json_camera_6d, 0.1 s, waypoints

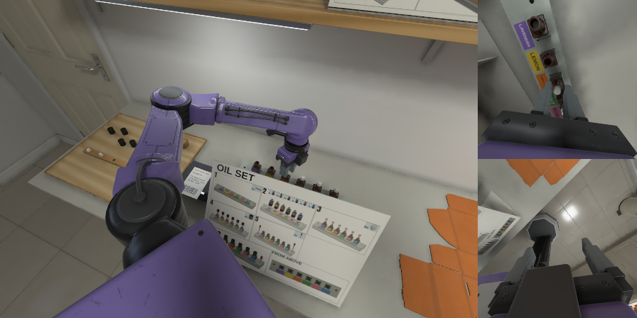R 376 300 133, 0 64 77, 60 61 -51, 94. L 168 39 710, 0 65 76, 79 -47 39, 25. Base. Head 53 50. Camera 1537, 0 -64 -77
{"right": {"position": [0.376, 0.300, 0.133], "rotation": [0.799, -0.460, 0.387, 0.601, 0.612, -0.514], "gripper": 0.094}, "left": {"position": [0.168, 0.039, 0.710], "rotation": [-0.610, -0.604, 0.513, 0.793, -0.466, 0.393], "gripper": 0.025}, "base": [0.000, 0.000, 0.000], "head": [0.926, 0.872]}

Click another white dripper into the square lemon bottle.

{"right": {"position": [0.376, 0.300, 0.134], "rotation": [0.799, -0.459, 0.387, 0.601, 0.612, -0.514], "gripper": 0.094}, "left": {"position": [0.159, 0.027, 0.698], "rotation": [-0.607, -0.608, 0.511, 0.795, -0.463, 0.392], "gripper": 0.025}, "base": [0.000, 0.000, 0.000], "head": [0.912, 0.870]}
